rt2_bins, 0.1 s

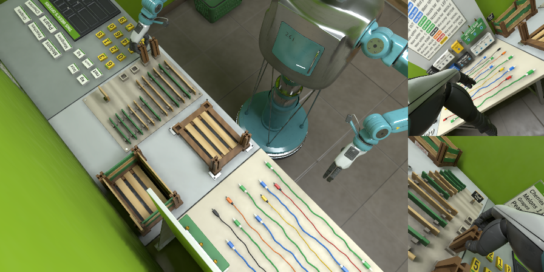R 452 -584 124, 1 0 -100, 99 -15 1, 24, tips 15 27 124, 24 66 125, 6 65 126. L 407 389 219, 0 0 -100, -100 0 0, 96, tips 15 12 123, 21 -106 124, 4 -106 125. Base. Camera 1031 268 1476, -29 -24 -92, -64 77 0

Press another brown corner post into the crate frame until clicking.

0 133 138 136 128 128 128 231 128 128 128 128 128 128 128 128 128 128 128 128 128 128 128 0 128 128 128 128 128 128 128 128 128 128 128 128
